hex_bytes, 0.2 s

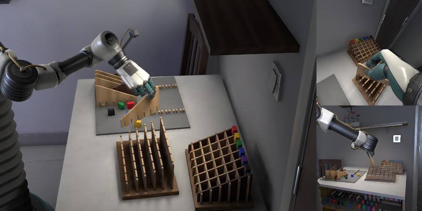R -38 840 1428, 35 92 19, 60 -6 -80, 0, tips 15 40 124, 23 54 125, 7 55 125, -10 43 56, -22 42 51. Base. Camera 1067, -1 53 85, 100 1 0

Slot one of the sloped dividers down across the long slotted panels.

74CA2C7C56F27C0A8EFE6800800800800800800800800800800800800800800800800800800
